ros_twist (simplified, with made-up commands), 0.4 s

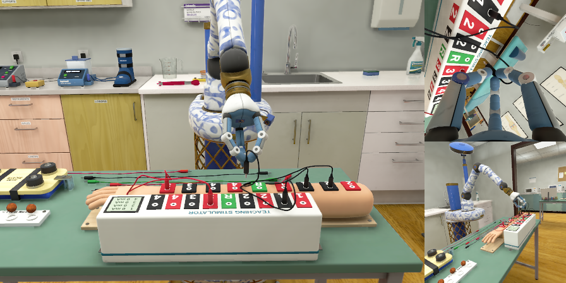R 709 38 1025, 71 6 -70, 70 5 72, 6, tips 0 -15 147, 10 4 144, -7 3 141. Base. Camera 1356 -24 1297, -94 -1 -34, -1 100 -2

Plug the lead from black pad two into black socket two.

twist: {linear: {x: 0.012, y: 0.006, z: -0.083}, angular: {x: 0.01, y: -0.09, z: -0.02}}
gripper: {position: 0.000}
thumb: {thumb_x: 0.000, thumb_y: 0.000, thumb_z: 0.000}
index: {index_x: 0.000, index_y: 0.000, index_z: 0.000}
middle: {middle_x: 0.000, middle_y: 0.000, middle_z: 0.000}
cmd_vel: {linear: {x: 0.000, y: 0.000}, angular: {z: 0.000}}
